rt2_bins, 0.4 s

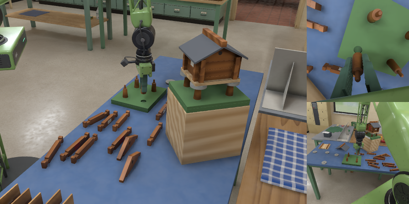R 692 -196 73, 0 0 -100, 0 100 0, 21. Base. Camera 475 -1345 676, 19 85 -49, 98 -21 2

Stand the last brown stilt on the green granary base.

0 127 128 98 128 128 128 228 128 128 128
